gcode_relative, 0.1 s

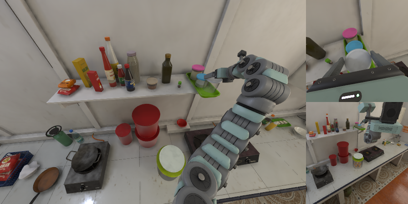R 343 -749 931, 50 -61 -61, -77 -63 0, 97. Base. Camera 273 -64 1253, 47 -56 -68, -77 -64 0

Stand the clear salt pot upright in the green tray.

G91 G1 X0.8 Y-1.0 Z-2.1 A0.0 B0.0 C0.0 S88.9
